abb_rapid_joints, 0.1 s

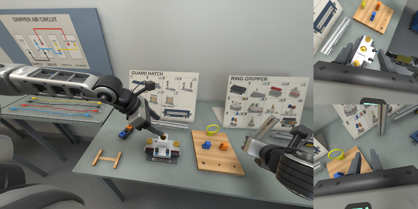R joints 79 59 -101 135 16 -81 -84, 462 -217 145, 81 -11 -58, -13 -99 0, 24. L joints 113 70 -116 138 -95 42 10, 365 129 196, 33 -55 -77, -86 -51 0, 65. Torso joints 407. Base. Head 22 38. Camera 120 33 494, 73 30 -61, 38 -92 0
T_ROB_R: MoveAbsJ [79.2,58.8,-101.4,134.6,15.9,-80.6,-83.8], vmax, fine, tool0;
T_ROB_R: g_MoveTo 24.4;
T_ROB_L: MoveAbsJ [112.6,70.0,-115.9,138.0,-95.1,41.7,10.3], vmax, fine, tool0;
T_ROB_L: g_MoveTo 65.2;
Set_torso [407.3];
Set_base [0.0,0.0,0.0];
Set_head [22.5,37.7];

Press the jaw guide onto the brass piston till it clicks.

T_ROB_L: MoveAbsJ [112.5,69.9,-115.9,137.9,-95.2,41.6,10.4], vmax, fine, tool0;
Set_base [0.1,0.1,0.0];
